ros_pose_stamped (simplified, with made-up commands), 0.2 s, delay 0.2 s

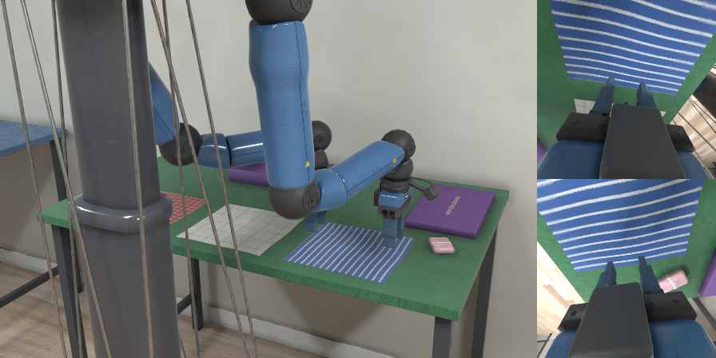R 407 -337 53, 0 0 -100, 100 -1 0, 42. L 409 -138 52, 0 0 -100, -100 1 0, 42. Base. Camera -853 -696 667, 83 45 -34, 47 -88 -2
right_pose: {position: {x: 0.4068, y: -0.3371, z: 0.0527}, orientation: {x: 0.711, y: 0.704, z: 0.000, w: 0.001}}
right_gripper: {position: 0.0418}
left_pose: {position: {x: 0.4091, y: -0.1378, z: 0.0524}, orientation: {x: -0.704, y: 0.710, z: 0.000, w: 0.001}}
left_gripper: {position: 0.0420}
base: {forward: 0.0000, left: 0.0000, turn_left: 0.000}

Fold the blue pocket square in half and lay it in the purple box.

right_pose: {position: {x: 0.4071, y: -0.3374, z: 0.0364}, orientation: {x: 0.711, y: 0.703, z: -0.003, w: -0.002}}
left_pose: {position: {x: 0.4103, y: -0.1367, z: 0.0362}, orientation: {x: -0.701, y: 0.713, z: 0.003, w: -0.002}}
base: {forward: 0.0001, left: 0.0000, turn_left: 0.000}
